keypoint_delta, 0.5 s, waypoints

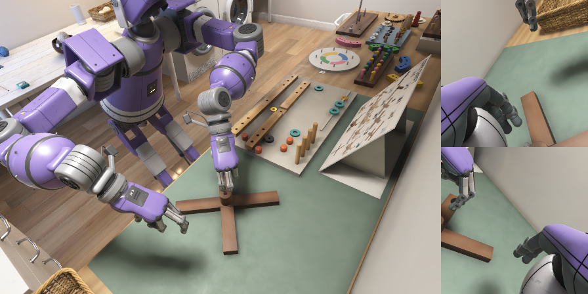R -200 563 339, 1 100 0, 97 -1 -23, 96, tips 15 -12 123, 24 105 124, 6 106 125, -10 40 66. L -53 612 494, 1 100 -1, -19 1 98, 42, tips 15 -18 124, 24 -75 125, 6 -75 125, -10 -41 66. Base. Camera 736, -7 70 71, 99 10 0

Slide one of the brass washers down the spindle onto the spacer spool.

R500500501t500500500m499500500r500500500 L575486673532500495490500503t500500500i500501500m500500500r500500500 B500500500
